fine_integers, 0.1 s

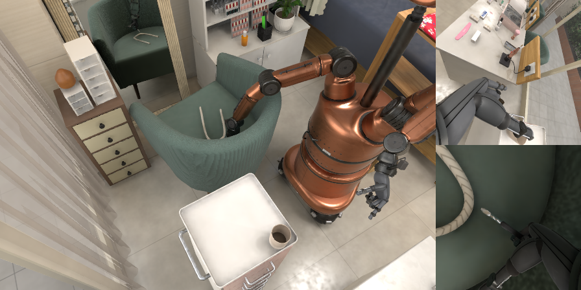R 558 -327 475, 79 -14 -60, -49 47 -74, 50, tips 14 -26 96, 19 38 45, 4 37 42, -10 36 44. L 438 387 1049, 98 4 -20, 17 -71 68, 61, tips 13 11 103, 13 -89 104, 5 -36 62, -8 -34 56. Camera 1000 491 1971, -25 -49 -84, -87 49 -3
55784,-32727,47547,-11268,20323,-7241,5010,1405,-2551,9620,1879,3777,4454,424,3663,4200,-1010,3619,4356,43774,38695,104912,19655,8437,16254,6090,1298,1058,10314,1275,-8945,10365,475,-3640,6228,-842,-3400,5554

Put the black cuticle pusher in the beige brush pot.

55750,-32944,48107,-11269,20324,-7235,5016,1482,-2539,9623,1893,3894,4395,424,3801,4199,-1021,3723,4310,43759,38711,104913,19653,8438,16254,6105,1299,1089,10363,1273,-8941,10371,473,-3649,6228,-843,-3400,5564
